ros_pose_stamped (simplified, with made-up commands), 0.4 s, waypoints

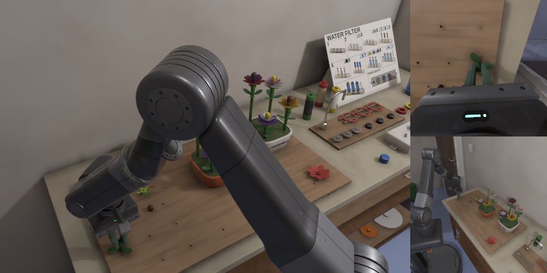R 374 411 48, 0 0 -100, -44 90 0, 12. Base. Camera -200 301 794, 78 -15 -60, -19 -98 0
pose: {position: {x: 0.3740, y: 0.4115, z: 0.0483}, orientation: {x: 0.225, y: -0.974, z: 0.000, w: 0.002}}
gripper: {position: 0.0123}
base: {forward: 0.0000, left: 0.0000, turn_left: 0.000}

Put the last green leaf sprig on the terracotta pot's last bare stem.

pose: {position: {x: 0.3819, y: 0.3998, z: 0.0983}, orientation: {x: 0.225, y: -0.974, z: 0.000, w: -0.001}}
gripper: {position: 0.0097}
base: {forward: 0.0001, left: 0.0000, turn_left: 0.000}
